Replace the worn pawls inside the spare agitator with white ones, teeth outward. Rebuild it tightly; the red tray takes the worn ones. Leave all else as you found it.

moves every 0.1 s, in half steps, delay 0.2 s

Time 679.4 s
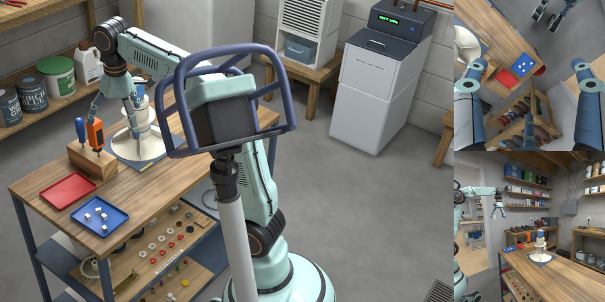C539 R436709541500600500461500408142t500418647i571541647m429541647e510670501

hold
R500496500
R500486500e500488500
R500474500e502472501
R500464500e503462499
R500454500e499460502
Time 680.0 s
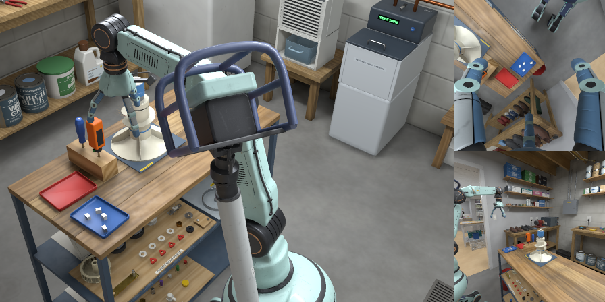C539 R436707541500600500461500408142t500418647i571541647m429541647e510669502

R500446500e497462503
R500450500e497462501
R497458501e500462500
R497460501e500460500
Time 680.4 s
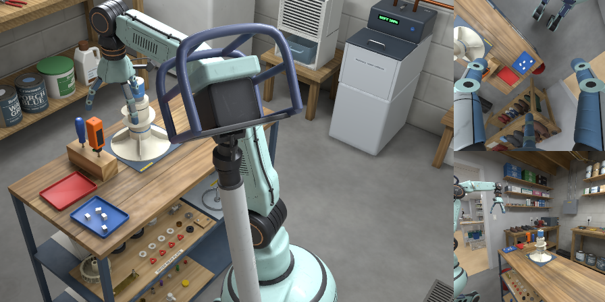C539 R436696541500600500461500408142t500418647i571541647m429541647e509660502

R500460500e503458499
R500460500e503458499
R500458500e503456499
R500456500e503454499
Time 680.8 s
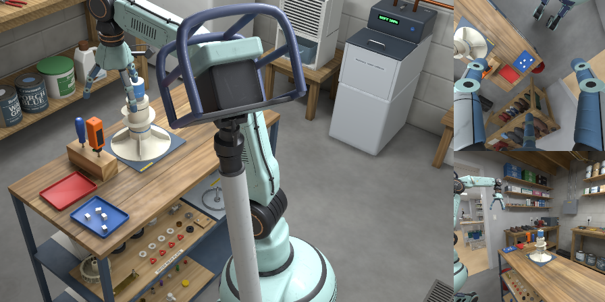C539 R436687541500600500461500408142t500418647i571541647m429541647e509651502

R499456502e503452499
R497458501e503450499
R498456499e503448497
R500460500e506448496
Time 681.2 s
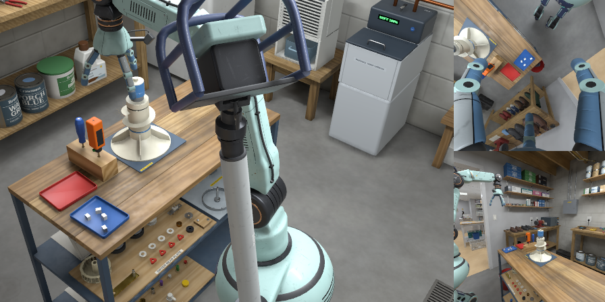C539 R436677542500600500461500408142t500418647i571541647m429541647e509641502

R500474500500500500500e508450497
R500486500e506464496
R500498500
hold
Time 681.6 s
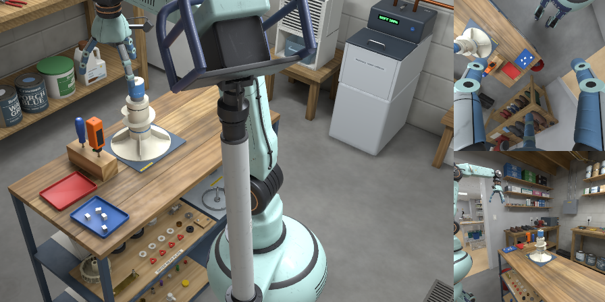C539 R435669541500600500461500408142t500418647i571541647m429541647e510630502

hold
hold
hold
hold
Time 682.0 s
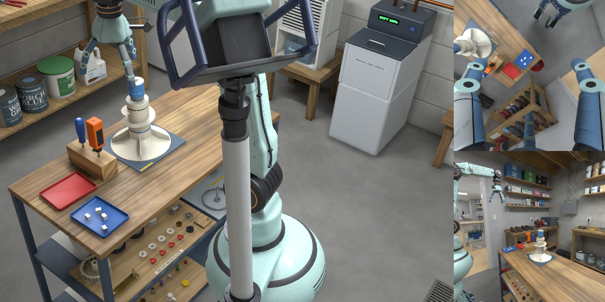C539 R436670541500600500461500408142t500418647i571541647m429541647e511628501

B501496500
B501490500
B502483500
B503478500
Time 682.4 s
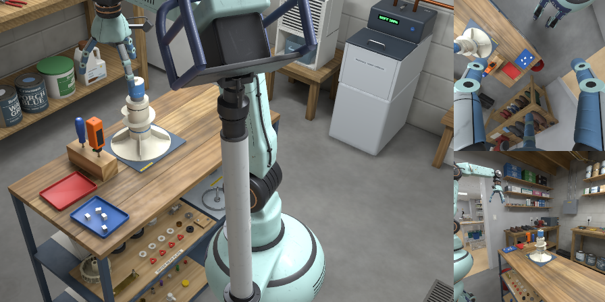C539 R436670542500600500461500408142t500418647i571541647m429541647e511628502

B503473500
B503470500
B504468500
B505466500
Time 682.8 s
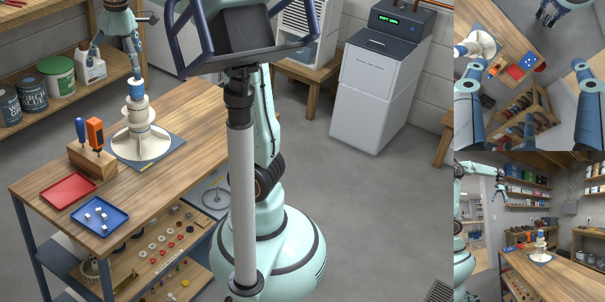C539 R439670552500600500461500408142t500418647i571541647m429541647e513628511

B504465500
B504467500
B504469500
B503472500
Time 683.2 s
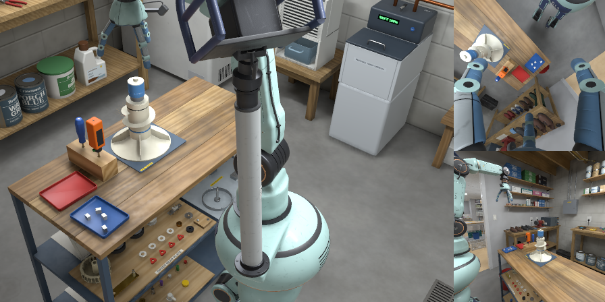C539 R443670567500600500461500408142t500418647i571541647m429541647e517628525

B503476500
B502481500
B502488500
B501494500
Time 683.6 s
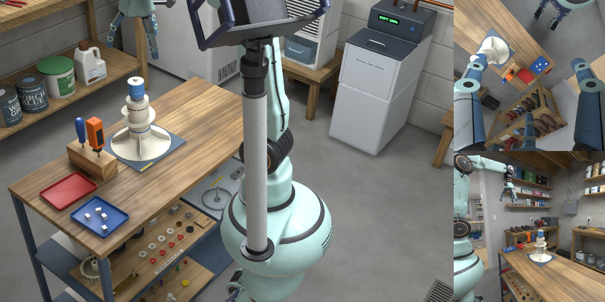C539 R446670579500600500461500408142t500418647i571541647m429541647e521628538

hold
hold
hold
hold
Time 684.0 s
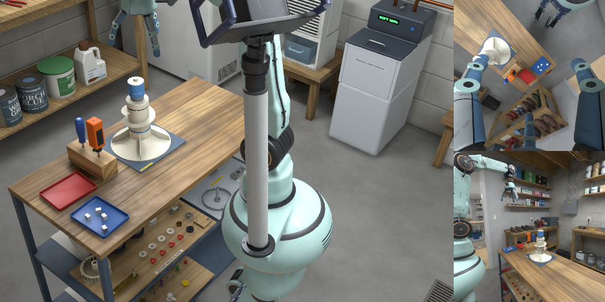C539 R447670581500600500461500408142t500418647i571541647m429541647e522628541

hold
R497500512t500512500i490494500m510494500
R493504527
R484526547t500511499i491495499m509495499
R479550565t500507499i491495499m509495499
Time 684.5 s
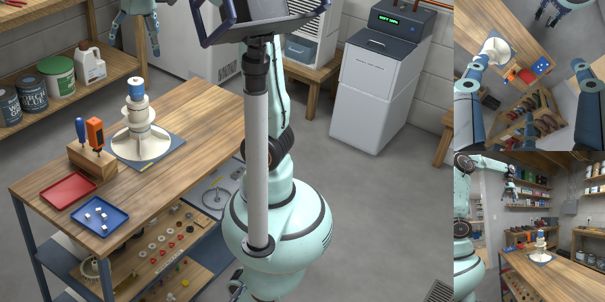C539 R447670582500600500461500408142t500421647i568539647m432539647e521628541

R477566579t500506500i490495500m510495500
R474572585t500505500i489494500m510494500
R474574585t500506500i489494500m511494500
R473576587t500507500i490494500m510494500
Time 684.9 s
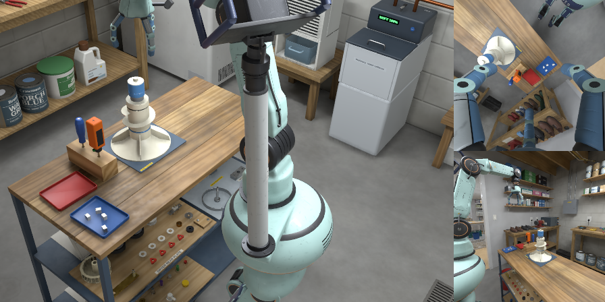C539 R442679595500600500461500408112t500434646i555532646m445532646e514630547

R473576587t500508500i496497500m504497500
R473576588t500508500i496498500m504498500
R473574587t500509500
R473576588t500500501i494497500m506497500
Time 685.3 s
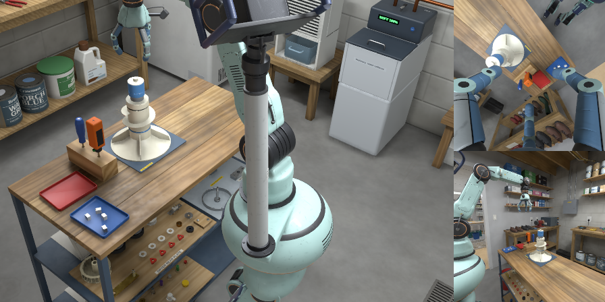C539 R437696615500600499461500408090t500443647i544525647m456525647e504636559

R473576587t500513499i480488496m521488496
R473576587t500505499i495496499m506497499
R477570579t500502499i505503500m495503500
R479566569
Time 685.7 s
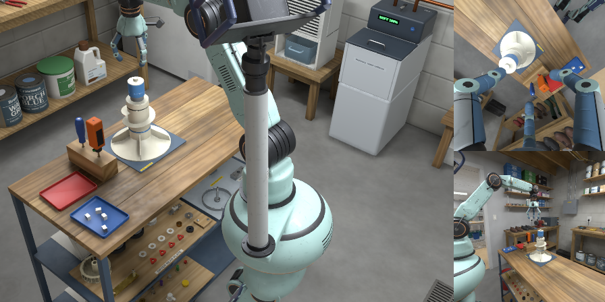C539 R431713634501600499461500408074t500450647i536521646m464521646e493647573

R485552546m492504501
R492536523
R497518507
R499506502
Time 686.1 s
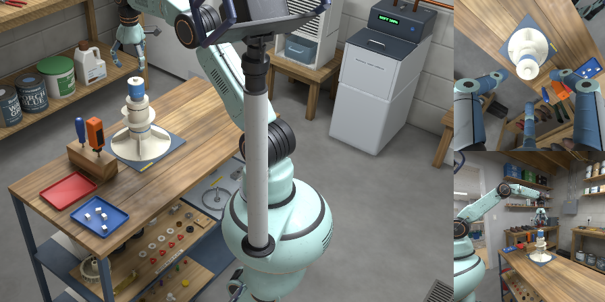C539 R427727648501600499461500408078t500452646i540524646m460524646e486660585

hold
hold
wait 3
R503516499
R503532497
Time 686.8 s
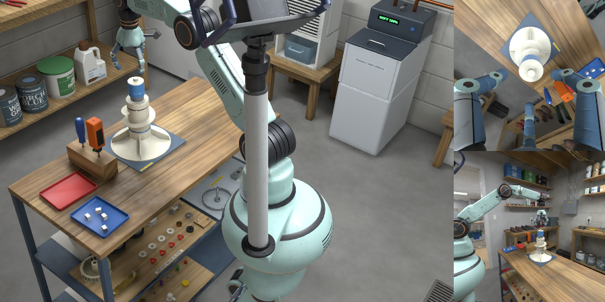C539 R426730649500600500461500408079t500452646i541524646m459524646e486661585

R506544496
R505552498
R503560499
R500562500t500505500i496497500m504498500
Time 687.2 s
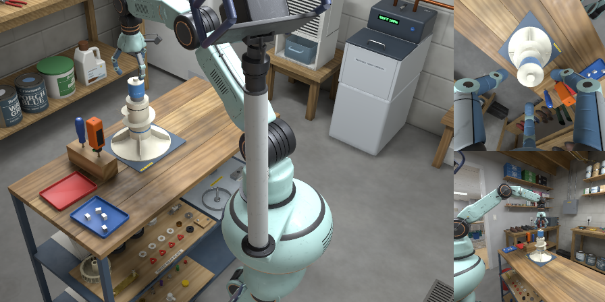C539 R427736649500600500461500408079t500452646i541524646m459524646e486660585

R500550500t500504500i495497500m505497500
R500532500t500504500i497498500m504498500
R500514500t500505500i494496500m506496499
Rt500512498i486492497m514492497
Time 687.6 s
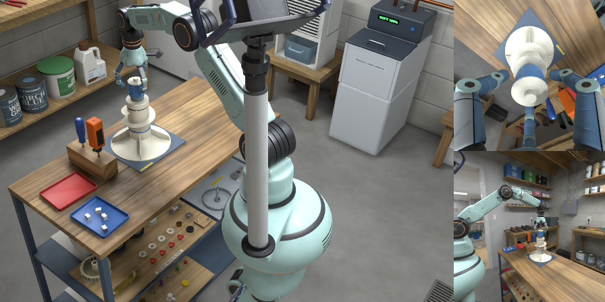C539 R428749649500600500461500408073t500455646i539522646m461522647e485663587

Rt500500501i500500501m499500500
R500500500t500503501i498499501m502499501
Rt500503501i502501501m498502501
Rt500505500m500501501
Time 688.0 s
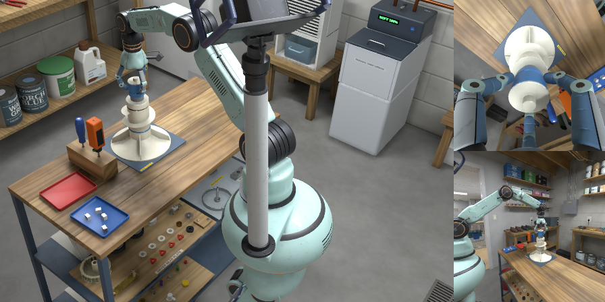C539 R428750649500600500461500408055t500463645i530517645m470517645e484663587

Rt500505500m499501500
Rt500501500i499499500m501499500
Rt500507498i490495498m510494498
Rt500513496i483490495m518490495
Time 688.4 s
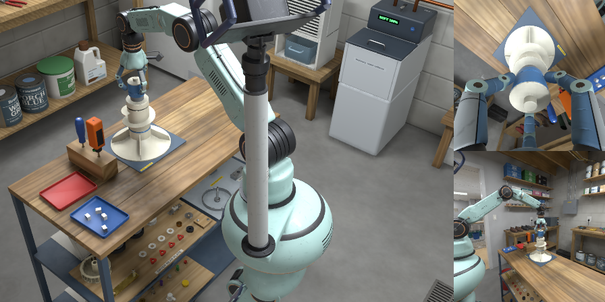C539 R428750649500600500461500408057t500466647i532518646m467519647e484663587

Rt500516494i479488492m521488492
Rm519489492
hold
hold
R500484500
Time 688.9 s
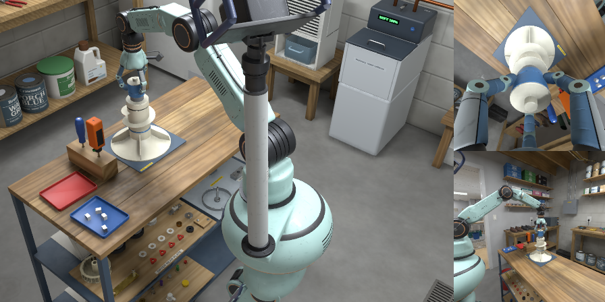C539 R428750649500600500461500408050t500468646i530517646m471517646e484663587

R500464500
R507440505
R519432517
R543470541
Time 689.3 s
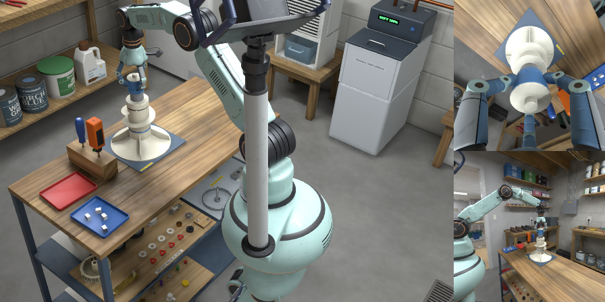C539 R428745649500600500461500408050t500468646i530517646m471517646e485662586

R563522562
R565564565
R562586559
R553594553
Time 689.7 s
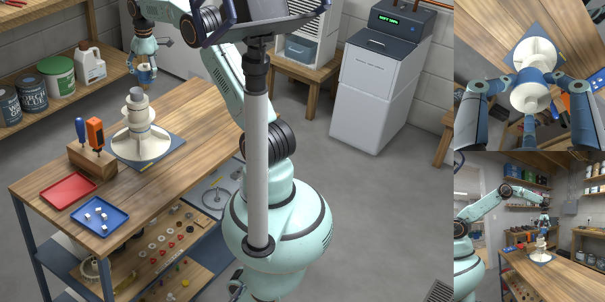C539 R438743659500600500461500408050t500468646i530517646m471517646e489661590

R550598550
R551602548
R547600547
R544604543
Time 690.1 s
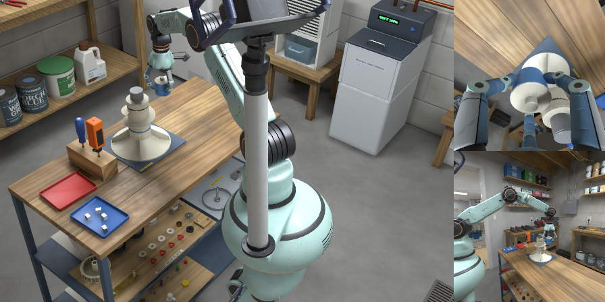C539 R450764671500600499461500408050t500468646i530517646m471517646e492670599

R538608538t500514495i481488492
R529612530
R519610521
R510590511
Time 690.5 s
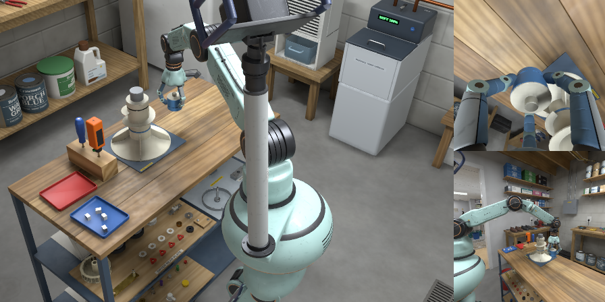C539 R460788680500600499461499408050t500468646i530517646m471517646e494683609

R505568504
R502546501
R500528500t500511496i485491494m514492495
R497512501t500504499i495497499m505497499
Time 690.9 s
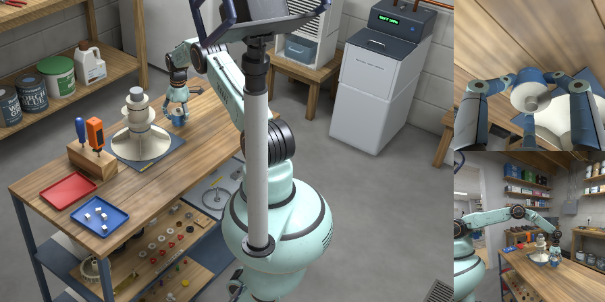C539 R462806682500600500461500408050t500468646i530516646m471517646e494697614

Rt500499500i501501500m499501500
Rt500497500i503502500m497502500
Rt500495500i504503500m496502500
Rt500485500i512507500m488507500
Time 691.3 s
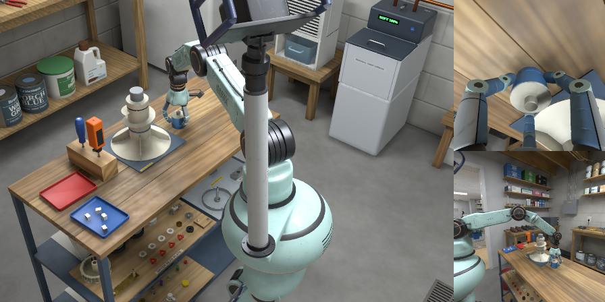C539 R462809682500600500461500408053t500466646i531517646m470518646e494700615

Rt500487500i509506500m490506500
hold
Rt500498500
hold
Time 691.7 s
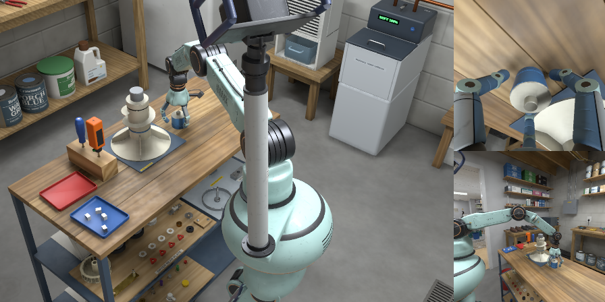C539 R462809682500600500461500408077t500453646i541523646m460523646e494700615

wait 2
R500486500
R500468500
R501456498
R500450500
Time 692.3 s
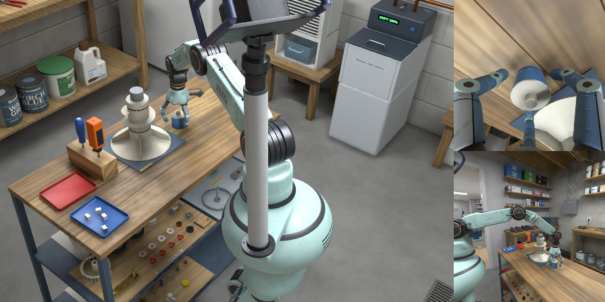C539 R462807682500600500461500408080t500452646i542524646m458524646e494699615

R500448500
R497444497498502499500t500505500i496498500m504497500
R487428486500512500500
R475414476500526500500t500505500i496498500
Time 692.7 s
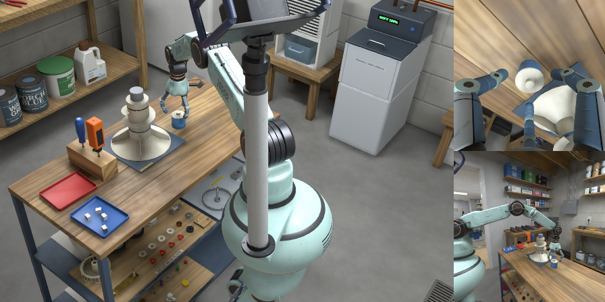C539 R462796682500600500461500408080t500452646i542524646m458524646e495692613

R468404469498546499500t500502500i497498500m503499500
R465400465498564499500t500507499i490494499m510495499
R463396464498566499500t500503500i495497500m505498500
R462396462498564499500t500499501i501500501m499500501
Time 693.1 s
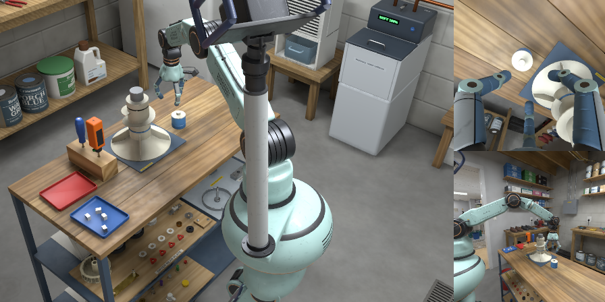C539 R456776676500600500438500422069t500458646i537521646m463521646e494679607

R457402458498566499500m496502501
R451410453500572500500
R441428444499584502500t500499500
R435452435497590501500
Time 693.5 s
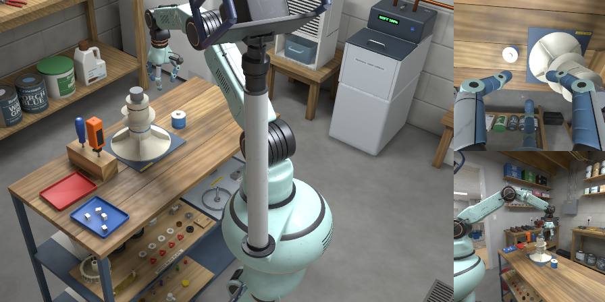C539 R447754667500600500407500463066t500458647i535520647m465520647e492668598

R433480434498574499500
R437504440498550499500
R455518459499526502500
R475524478499510502500
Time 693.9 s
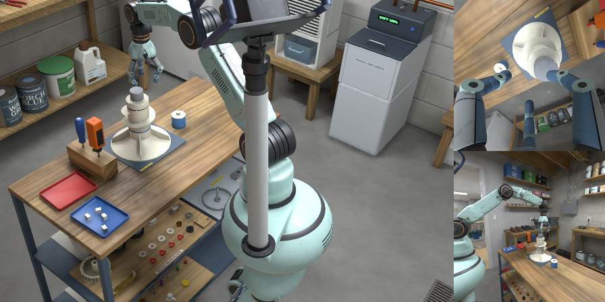C539 R433745653501600500402500520067t500458647i536520647m464521647e488662589

R491514492
hold
R500500500
hold
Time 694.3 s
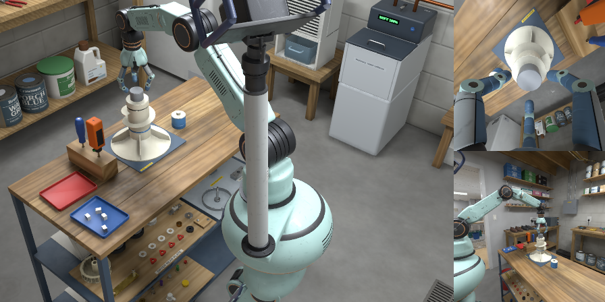C539 R428749649500600500404500528067t500458647i536520647m464521647e485663587

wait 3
R500516500
R500532500t500501500i499500500m501500500
R500536500t500505499i494497498m505497499
R500530500t500504500i497499500m503498500
